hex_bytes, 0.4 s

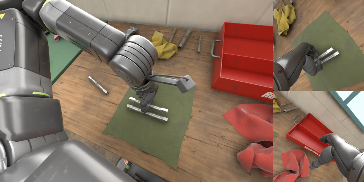R 366 190 118, 0 100 0, 40 0 92, 96, tips 15 -12 123, 21 106 124, 4 106 125, -13 107 122, -28 104 102. L -7 374 156, -19 89 -41, -37 -45 -81, 3, tips 18 -33 106, 19 -59 108, 6 -45 63, -10 -42 56, -22 -42 51. Base. Head 30 47. Camera 1193, -10 85 52, 99 12 0

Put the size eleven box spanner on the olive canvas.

8008008008008008000008008008008008008008008008008008008008008008008027E0835800800800FFF800800800800800800800800800800800800800800800800800800800800
